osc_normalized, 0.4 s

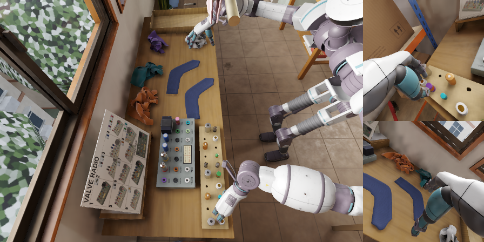R 708 -295 1052, 0 0 -100, 100 0 0, 119, tips 21 -14 152, 30 130 154, 6 130 155. L 696 625 901, 0 0 -100, -61 -79 0, 32, tips 22 -32 153, 34 -84 155, 9 -84 155. Base. Camera 817 735 1867, 4 -51 -86, -100 4 -7

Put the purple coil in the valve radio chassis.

[0.000, 0.000, 0.000, 0.000, 0.000, 0.000, -1.00, 0.000, 0.000, 0.000, 0.000, 0.000, 0.000, 0.000, 0.000, 0.000, -0.001, -0.001, -0.198, -0.001, -0.007, 0.000, 0.63, -0.001, -0.036, 0.000, 0.000, 0.026, 0.000, 0.000, 0.032, 0.000, 0.000, 0.000, 0.000]
